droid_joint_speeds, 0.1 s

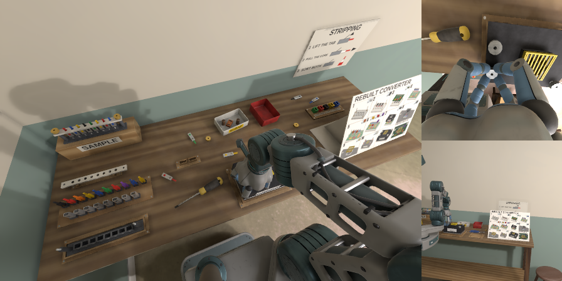R joints -50 -44 -10 139 0 52 135, 152 361 104, 0 0 -100, 75 -66 0, 17, tips 0 -18 156, 18 0 156, 0 19 157, -18 0 157. Torso joints 579. Base. Head 70 58. Camera -36 228 697, 18 50 -85, 94 -34 0

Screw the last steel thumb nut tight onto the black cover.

[0.01, 0.00, -0.01, -0.01, 0.00, 0.02, -0.01, 0.98, 0.000, -0.070, 0.055, 0.084, 0.000, 0.080, 0.000, 0.086, 0.084, -0.090, 0.000, 0.092, 0.001, 0.000, 0.000, 0.00, 0.00, 0.00]
